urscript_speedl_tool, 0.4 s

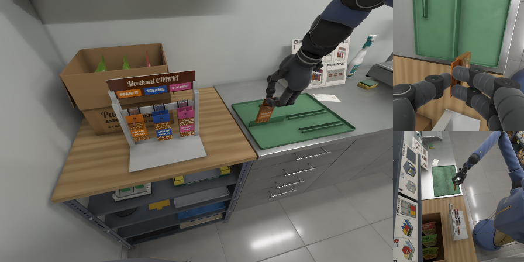R 278 338 509, -8 94 34, 23 35 -91, 0, tips 0 -20 177, 15 0 171, -15 -1 171. Base. Camera 553, 0 70 72, 100 0 0

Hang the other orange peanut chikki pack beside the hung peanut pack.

speedl(in_tool([-0.239, 0.033, -0.025, 0.00, 0.00, 0.00]), a=5)
rq_move(254)
set_thumb([0.000, 0.000, 0.000])
set_index([0.000, 0.000, 0.000])
set_middle([0.000, 0.000, 0.000])
set_base([0.000, 0.000, 0.000])
